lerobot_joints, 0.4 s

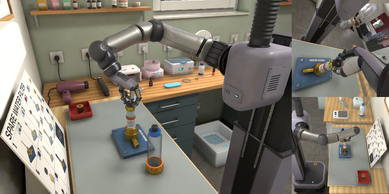R joints 116 40 61 80 -33 -92 -105, 464 -127 186, 0 -1 -100, -73 68 -1, 22, tips 12 23 104, 21 57 105, 6 57 105, -8 34 53. Torso joints 791. Base. Camera 652 501 533, -33 -83 -45, -93 37 -1
{"j1.pos": 115.9, "j2.pos": 39.8, "j3.pos": 60.9, "j4.pos": 79.8, "j5.pos": -33.3, "j6.pos": -92.0, "j7.pos": -105.1, "grip.pos": 27, "thumb_x.pos": 12.2, "thumb_y.pos": 22.9, "thumb_z.pos": 103.7, "index_x.pos": 20.5, "index_y.pos": 57.2, "index_z.pos": 105.0, "middle_x.pos": 5.5, "middle_y.pos": 57.3, "middle_z.pos": 104.7, "ring_x.pos": -8.1, "ring_y.pos": 34.2, "ring_z.pos": 52.7, "t1.pos": 790.6, "forward.pos": 0.0, "left.pos": 0.0, "turn_left.pos": 0.0}

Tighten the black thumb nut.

{"j1.pos": 133.8, "j2.pos": 56.6, "j3.pos": 46.4, "j4.pos": 106.2, "j5.pos": -43.5, "j6.pos": -51.5, "j7.pos": -46.3, "grip.pos": 9, "thumb_x.pos": 14.3, "thumb_y.pos": 41.5, "thumb_z.pos": 97.9, "index_x.pos": 19.0, "index_y.pos": 46.5, "index_z.pos": 102.1, "middle_x.pos": 5.2, "middle_y.pos": 45.7, "middle_z.pos": 101.0, "ring_x.pos": -8.1, "ring_y.pos": 34.2, "ring_z.pos": 50.7, "t1.pos": 790.2, "forward.pos": -0.1, "left.pos": -0.1, "turn_left.pos": 0.0}
